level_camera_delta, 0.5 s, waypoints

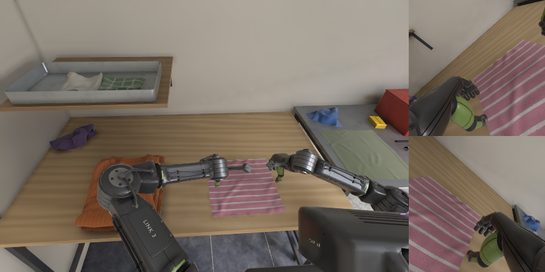R 305 707 596, -1 100 4, -10 -4 99, 47, tips 15 16 124, 21 78 125, 4 78 125, -13 79 121, -28 81 109. L 57 707 569, 0 100 5, 6 5 -100, 48, tips 15 -15 124, 21 -78 125, 4 -78 125, -13 -78 121, -28 -80 110. Base. Camera 777, 1 65 76, 100 -1 0

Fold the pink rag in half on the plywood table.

R493556509497502500501t500500500m500500500l500500500 L499557510496501500501t500500500i500501500m500501500r500501500l500501500 B500500500
